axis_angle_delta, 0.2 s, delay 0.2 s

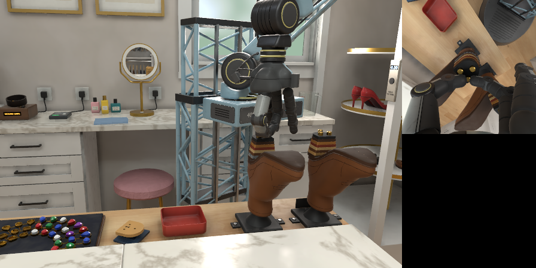R 448 -256 245, 1 0 -100, -38 93 0, 5, tips 0 -17 158, 30 106 171, 0 11 160, -30 106 171. Camera 987 -836 436, -80 56 -24, 57 82 1

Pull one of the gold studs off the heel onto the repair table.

position: 0.1 0.0 0.6; rotation: -0.84 -0.47 0.28 0.1; gripper: 0.0; thumb: 0.0 1.7 -1.1; index: 0.0 -0.3 0.2; middle: 0.0 -2.8 -2.1; ring: 0.0 -0.3 0.2
